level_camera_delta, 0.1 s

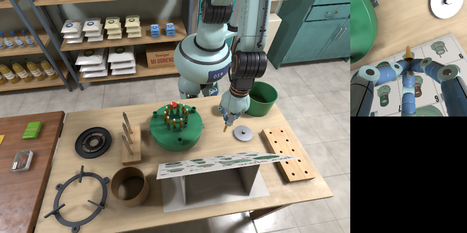R 197 561 409, 1 100 0, 72 -1 -69, 4, tips 0 -8 146, 9 5 146, -9 5 146. Base. Camera 766, -1 80 61, 100 1 0

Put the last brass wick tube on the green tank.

R451502520500491501501t500515491i480488486m520489486 B500500500
